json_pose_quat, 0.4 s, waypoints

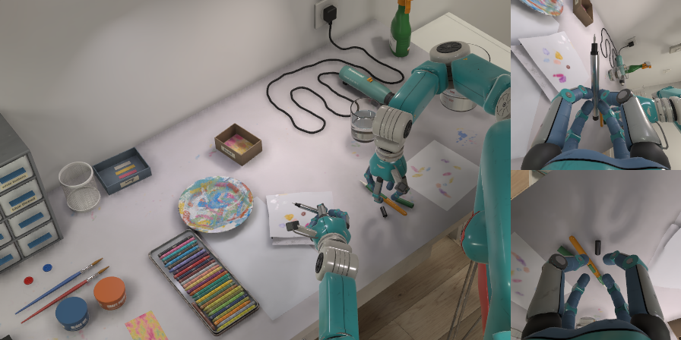R 305 -293 58, 1 2 -100, 90 -44 0, 32, tips 0 -23 123, 23 0 123, 0 23 123, -22 0 123. L 432 -161 115, 16 -91 -38, 38 -30 87, 11, tips 0 11 122, 14 0 123, 0 -13 123, -11 0 122. Camera 362 917 1403, 14 -68 -72, -99 -14 -6
{"right": {"position": [0.305, -0.293, 0.058], "rotation": [0.006, -0.849, -0.529, -0.008], "gripper": 0.032, "thumb": [0.000, -0.023, 0.123], "index": [0.023, 0.000, 0.123], "middle": [0.000, 0.023, 0.123], "ring": [-0.022, 0.000, 0.123]}, "left": {"position": [0.432, -0.161, 0.115], "rotation": [0.556, 0.804, 0.208, -0.045], "gripper": 0.011, "thumb": [0.000, 0.011, 0.122], "index": [0.014, 0.000, 0.123], "middle": [0.000, -0.013, 0.123], "ring": [-0.011, 0.000, 0.122]}}

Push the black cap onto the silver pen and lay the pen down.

{"right": {"position": [0.305, -0.288, 0.043], "rotation": [0.010, -0.859, -0.511, -0.010], "gripper": 0.025, "thumb": [0.000, -0.018, 0.122], "index": [0.018, 0.000, 0.122], "middle": [0.000, 0.017, 0.122], "ring": [-0.017, 0.000, 0.122]}, "left": {"position": [0.432, -0.162, 0.115], "gripper": 0.000, "thumb": [0.001, -0.003, 0.114], "index": [-0.008, -0.002, 0.110], "middle": [0.003, 0.010, 0.108], "ring": [0.007, -0.002, 0.111]}}
